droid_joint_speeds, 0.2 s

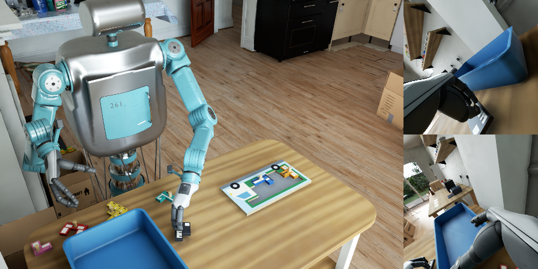R joints 10 21 18 141 32 -89 83, 465 -283 1023, 53 67 -52, 66 -71 -23, 96, tips 15 -12 123, 21 106 124, 4 106 125. L joints 50 7 -50 70 40 -39 -5, 604 -52 847, 23 -25 -94, -66 67 -34, 7, tips 16 -35 124, 21 -55 125, 4 -57 125. Torso joints 301. Base. Camera 1310 -431 1706, -70 47 -54, 55 83 0

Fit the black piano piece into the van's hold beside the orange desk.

[0.00, 0.00, 0.00, 0.00, 0.00, 0.00, 0.00, 0.00, 0.000, 0.000, 0.000, 0.000, 0.000, 0.000, 0.000, 0.000, 0.000, 0.06, 0.04, 0.05, 0.23, -0.05, -0.23, 0.13, 1.00, 0.000, 0.000, 0.000, 0.000, 0.000, 0.000, 0.000, 0.000, 0.000, 0.000, 0.000, 0.000, 0.00]
